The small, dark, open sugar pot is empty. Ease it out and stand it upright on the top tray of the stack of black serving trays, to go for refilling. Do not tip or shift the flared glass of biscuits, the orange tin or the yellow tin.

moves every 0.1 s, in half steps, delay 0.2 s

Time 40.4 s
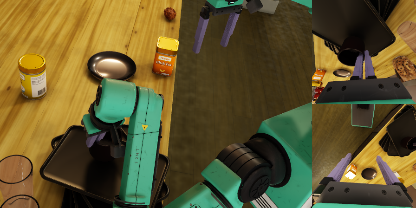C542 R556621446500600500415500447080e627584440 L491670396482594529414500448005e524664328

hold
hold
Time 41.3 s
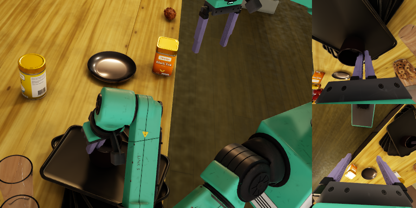C542 R556621447500600500415500447080e627584440 L491673396482594529415500447005e526664325

hold
hold
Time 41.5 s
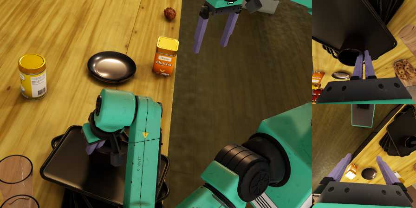C542 R557621446500600500415500447080e627584440 L491673395482594529415500447005e526663325

L503498501
hold
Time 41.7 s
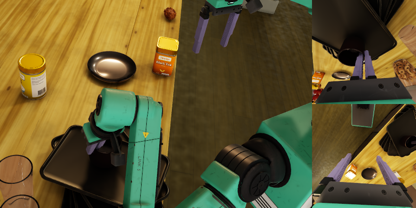C542 R556621446500600500415500447080e627584440 L491673395482594529415500448005e526664325

hold
L504498498500500500531
